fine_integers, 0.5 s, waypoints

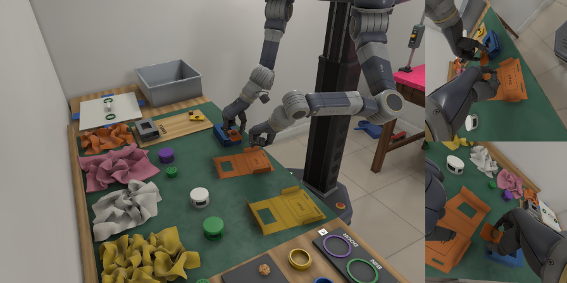R 521 11 898, 0 0 -100, 94 -35 0, 22, tips 15 21 124, 15 71 125, 7 45 63, -10 43 56, -22 42 51. L 525 168 893, 26 6 -96, 2 100 7, 0, tips 33 -78 95, 29 -110 122, 5 -40 64, -10 -37 59, -22 -38 54. Base. Camera 1119 789 1523, -45 -70 -56, -82 57 -6
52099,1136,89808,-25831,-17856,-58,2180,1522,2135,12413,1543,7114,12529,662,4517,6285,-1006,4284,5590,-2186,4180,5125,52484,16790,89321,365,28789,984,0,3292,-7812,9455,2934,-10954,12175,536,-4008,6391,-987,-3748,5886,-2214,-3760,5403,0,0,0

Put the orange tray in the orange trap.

52145,1278,89798,-25847,-17861,-46,679,1721,3435,12113,1629,5904,12304,664,4446,6246,-1018,4312,5568,-2124,4093,5200,52515,16916,89268,365,28789,957,0,3291,-7810,9449,2915,-10870,12174,547,-4066,6417,-990,-3753,5877,-2200,-3762,5396,-873,12042,-525
